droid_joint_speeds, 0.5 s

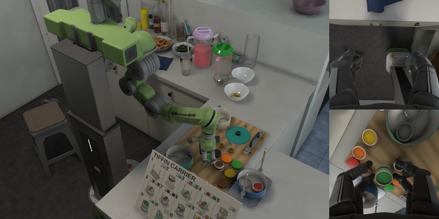R joints 91 -33 87 59 118 151 -17, 74 -557 115, 0 0 -100, 73 68 0, 51, tips 19 -34 147, 18 34 146, -18 28 148, -18 -30 149. L joints 10 -26 92 51 68 -158 148, 459 264 151, 0 0 -100, 0 -100 0, 126, tips 18 74 147, 18 -74 147, -18 -74 147, -18 74 147. Torso joints 701. Base. Camera -746 -1049 1253, 56 50 -66, 64 -77 -5

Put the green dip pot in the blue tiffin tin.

[-0.11, 0.69, -0.14, -0.62, 0.13, -0.16, -1.43, 0.59, 0.000, 0.000, 0.000, 0.000, 0.000, 0.000, 0.000, 0.000, 0.000, 0.000, 0.000, 0.000, 0.00, 0.00, -0.02, 0.02, 0.00, 0.00, 0.00, 0.00, 0.000, 0.000, 0.000, 0.000, 0.000, 0.000, 0.000, 0.000, 0.000, 0.000, 0.000, 0.000, 0.003, 0.000, 0.000, 0.000]
